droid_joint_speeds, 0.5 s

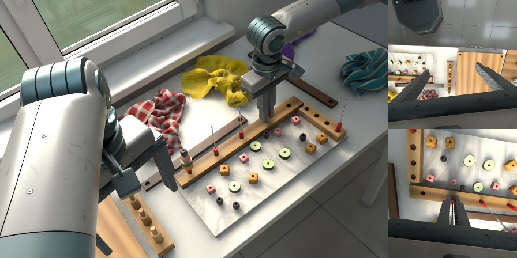R joints 99 29 -98 100 -83 85 -99, 602 -110 61, -1 0 -100, 18 98 0, 11. L joints -22 136 35 105 132 -83 36, 507 348 301, 0 0 -100, 0 100 0, 128. Torso joints 575. Camera 219 409 780, 54 -38 -76, -70 -69 -15

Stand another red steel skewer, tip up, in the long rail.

[-0.02, 0.00, -0.01, 0.00, -0.01, -0.01, 0.00, 0.77, 0.00, 0.00, 0.00, 0.00, 0.00, 0.00, 0.00, 0.00, 0.000]
